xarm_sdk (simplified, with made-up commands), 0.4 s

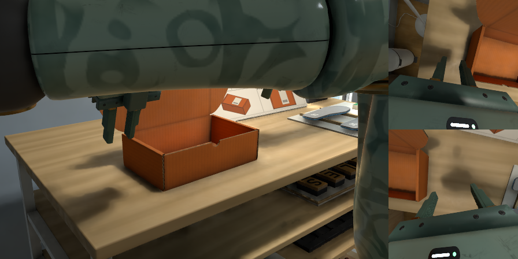R 479 -153 140, 30 4 -95, 29 -96 5, 76. L 494 270 117, 37 -4 -93, -7 -100 1, 30. Base. Camera -51 585 322, 71 -64 -31, -67 -74 0
right.set_servo_cartesian([479.0, -152.9, 140.3, 177.1, -17.2, 17.5])
right.set_gripper_position(589)
left.set_servo_cartesian([494.0, 269.7, 117.3, 179.4, -21.8, -4.1])
left.set_gripper_position(233)
base.move(0.0, 0.0, 0.0)

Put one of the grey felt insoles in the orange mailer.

right.set_servo_cartesian([487.1, -275.4, 131.9, 175.7, -10.1, 44.3])
left.set_servo_cartesian([494.8, 274.7, 111.5, 179.6, -21.7, -4.1])
base.move(0.1, 0.1, 0.0)
